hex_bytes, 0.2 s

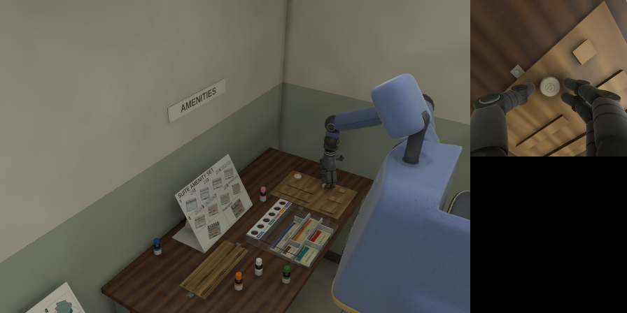R 498 1335 1945, 0 100 0, 21 0 -98, 50, tips 0 -37 177, 15 36 178, -15 36 178. Base. Camera 1365, 0 52 86, 100 0 0

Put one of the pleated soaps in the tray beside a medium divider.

801806863800800800BA08008248018007DD8008007DD800800800800
